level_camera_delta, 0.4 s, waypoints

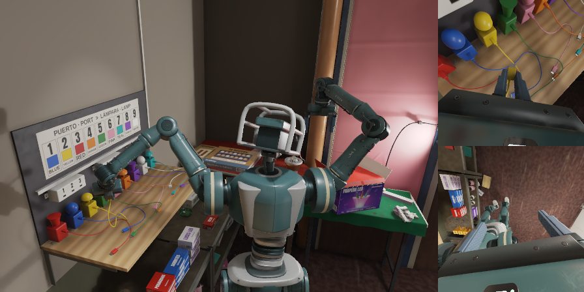R 464 413 1316, 0 100 0, 100 0 4, 110. L -479 672 1142, -21 80 56, 93 -1 36, 16. Base. Camera 827, 0 35 94, 100 0 0

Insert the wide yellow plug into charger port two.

L454473493500449500484 B500500500
